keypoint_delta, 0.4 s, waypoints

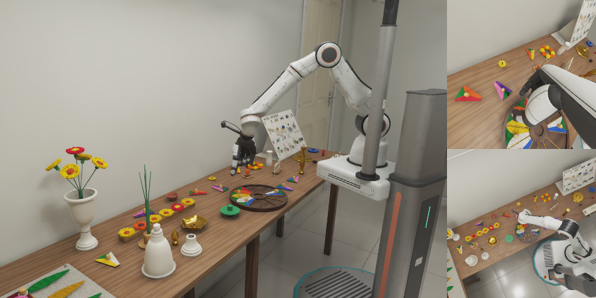R 56 567 1522, -26 94 -24, 16 28 95, 28, tips 21 32 177, 21 101 178, 9 61 105, -14 58 94, -31 56 84. Base. Camera 681, 0 29 96, 100 -1 0

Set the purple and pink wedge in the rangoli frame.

R496518566504473456465478443t500500500i500500500m500500500r500501499l501500500
